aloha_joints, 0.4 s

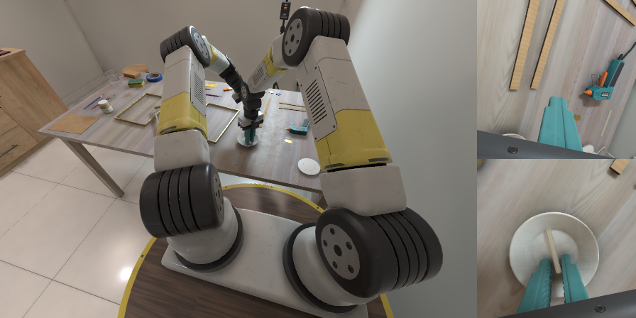R joints -26 61 2 82 -15 42 -8, 614 140 26, 0 0 -100, 74 -68 0, 16. L joints 21 64 18 61 14 61 -15, 760 133 100, 5 -61 -79, 6 -78 62, 0. Camera -58 21 650, 64 17 -75, 25 -97 0
[0.358, 1.115, 0.316, 1.060, 0.252, 1.056, -0.269, 0.00, -0.459, 1.068, 0.043, 1.438, -0.267, 0.726, -0.136, 0.14]

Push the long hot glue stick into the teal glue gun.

[0.327, 1.116, 0.317, 1.077, 0.257, 1.023, -0.247, 0.00, -0.430, 0.983, 0.034, 1.495, -0.251, 0.748, -0.121, 0.36]
